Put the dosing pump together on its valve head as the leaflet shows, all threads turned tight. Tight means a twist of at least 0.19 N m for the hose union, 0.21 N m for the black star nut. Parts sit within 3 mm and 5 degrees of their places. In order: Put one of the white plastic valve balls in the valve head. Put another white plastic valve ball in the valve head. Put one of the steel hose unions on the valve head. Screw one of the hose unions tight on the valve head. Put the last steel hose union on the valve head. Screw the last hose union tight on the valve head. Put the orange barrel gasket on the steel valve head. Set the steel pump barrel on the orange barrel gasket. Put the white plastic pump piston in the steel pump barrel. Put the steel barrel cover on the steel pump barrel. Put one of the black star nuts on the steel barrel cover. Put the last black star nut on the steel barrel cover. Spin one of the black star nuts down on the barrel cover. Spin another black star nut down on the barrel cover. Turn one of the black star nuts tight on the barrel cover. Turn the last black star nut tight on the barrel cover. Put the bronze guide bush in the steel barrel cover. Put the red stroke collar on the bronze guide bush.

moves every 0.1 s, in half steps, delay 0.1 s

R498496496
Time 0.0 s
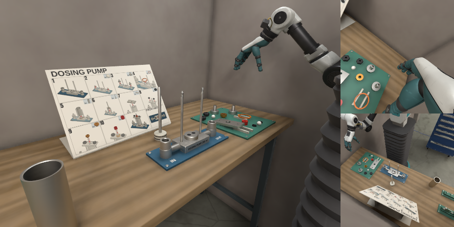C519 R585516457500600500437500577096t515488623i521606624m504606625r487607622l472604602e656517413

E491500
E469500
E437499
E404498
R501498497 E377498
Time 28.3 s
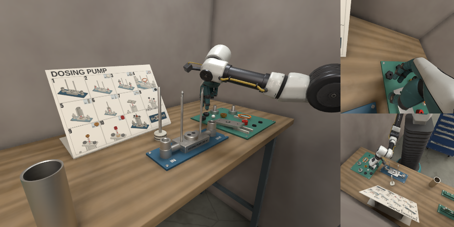C519 R531553430504600500499500600030t515524624i524569625m506570625r490540566l478539560e590519352

hold
hold
hold
hold
hold
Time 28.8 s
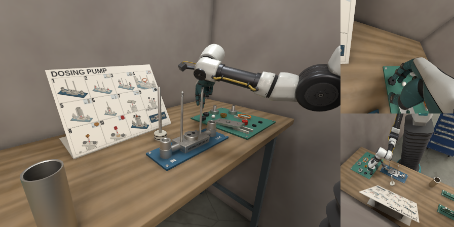C519 R528551432503600500499500600030t515524624i524569625m506570625r490540566l478539560e587519355

hold
hold
hold
hold
hold
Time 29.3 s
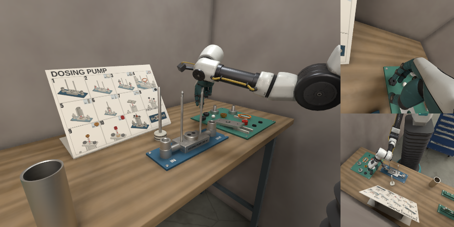C519 R527552432504600500499500600030t515524624i524569625m506570625r490540566l478539560e586519355

hold
R505484502500504500500
R513470510500510500500
R530468525499522502500
R546478539498532504500
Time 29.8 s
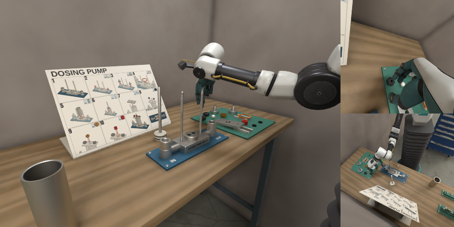C519 R529550433504600500502500600030t515524624i524569625m506570625r490540566l478539560e586518356

R560504552500542504500
R565526556503546503500
R560544552504544502500
R549546542502536501500
R534540527502526501500
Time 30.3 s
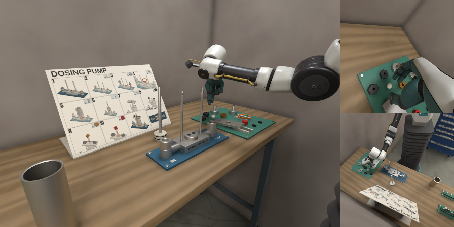C519 R542553446500600499535500594030t515524624i524569625m506570625r490540566l478539560e589514364

R520530514502516501500
R509516504
hold
hold
hold
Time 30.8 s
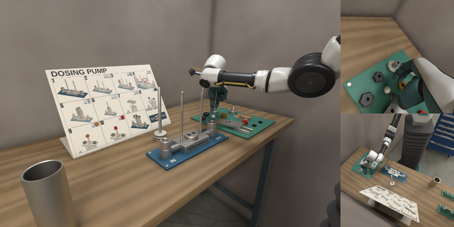C519 R547560450500600500547500588030t515524624i524569625m506570625r490540566l478539560e588513366

R503512497500492500500
R505530498500484500500
R505542498500486500500
R503542497
R502536496500498500500
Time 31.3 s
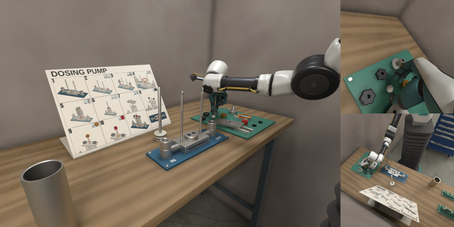C519 R548567450500600500540500592030t515524624i524569625m506570625r490540566l478539560e590514365

R499526497
R499512497
hold
hold
hold
Rt500505500i500495500m500495500
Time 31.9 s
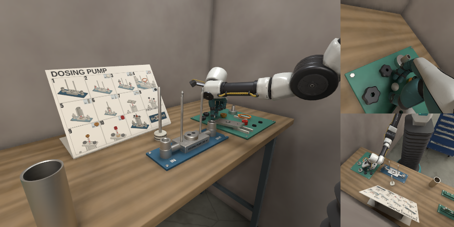C519 R547572450500600500539500592030t515524624i524569625m506570625r490540566l478539560e589514364

hold
Rt500505500i500495500
Rt500504500i500495500m500495500
Rt500504500i500495500
Rt500504500i500495500m500495500
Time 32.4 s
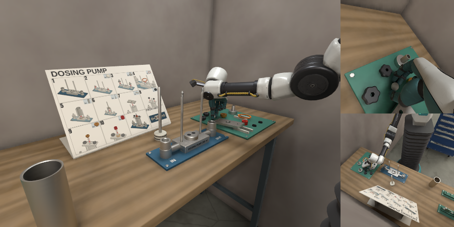C519 R548572450500600500539500592017t515530624i524562626m506563625r490540566l478539560e589514364

Rt500504500i500494500m500495500
Rt500499500i500499500m500495500
Rt500505499i499498499m500499499
Rt501510497i499497498m500499498r500500497l501500497
Rt501509498i499498499m500500499
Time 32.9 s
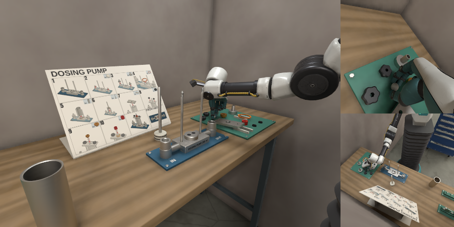C519 R548572450500600500539500592013t515531625i524559626m506560625r490540566l478539560e589514364

Rt501508498i499496499m500497499r500500497
Rm500496499r500500497l500500498
Rl500500498
hold
R501494498r500501498l500501498
R500480496502498501500
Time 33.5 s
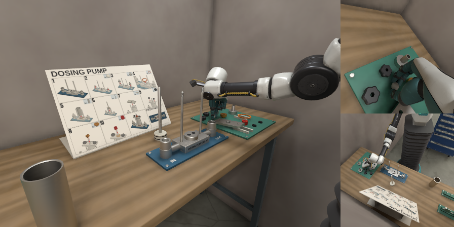C519 R548572450500600500539500592012t515533624i524560626m506560625r490540561l479539555e589514364

R499464493502496501500i500495499r500501498l500501498
R491450481500486500500t500508498
R482442463500476500500r499501499
R472432441500462500500
R466426425500452500500
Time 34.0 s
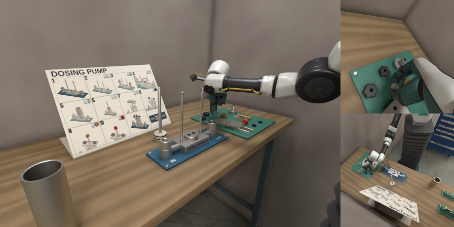C519 R546564447500600500531500595012t515533624i524559626m506560625r490541558l478541553e593516363

R466426412501444498500
R464434400500440500500
R470450392500438500500
R476470390500440500500
R483492393498446499500
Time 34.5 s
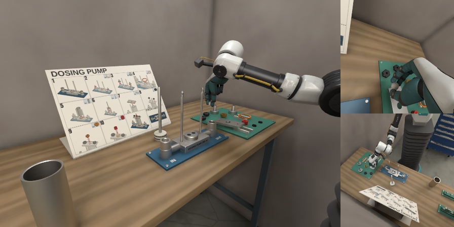C519 R537548425500600501484499599012t515533624i524559626m506560625r490542558l478541553e603523354

R488510406498454499500t502508498r500501499
R493520433497468501500
R496522456497480501500
R498514479
hold
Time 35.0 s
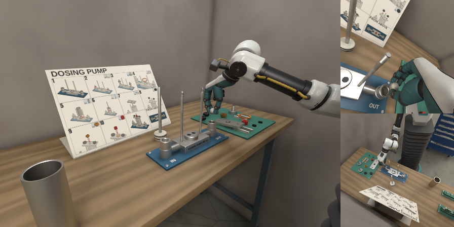C519 R534550405500600500452500588012t515532625i525559626m506560625r490543557l478541553e609529341

hold
R499498497
hold
R499506497
R499520497
R501530498
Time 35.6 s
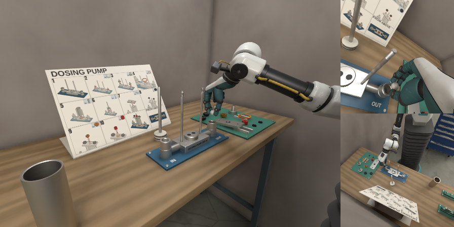C519 R534551404500600500451500587012t515532625i525559626m506560625r490543557l478541553e609529340

R501528498
R499520497
hold
hold
R501498498
